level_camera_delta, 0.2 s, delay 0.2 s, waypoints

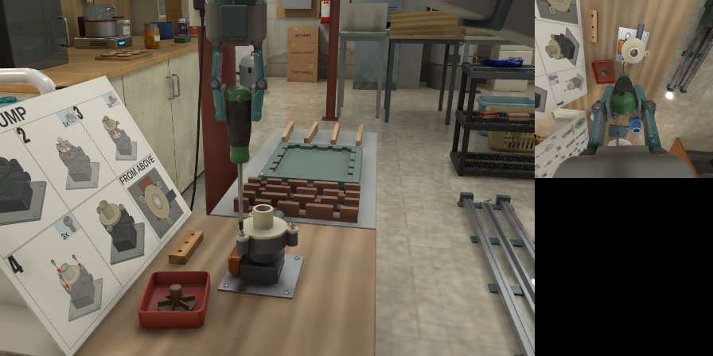R -37 140 635, 0 100 0, 100 0 -2, 32. Base. Camera 407, 0 35 94, 100 0 0

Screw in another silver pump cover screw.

R501506500500426500468 B500499500
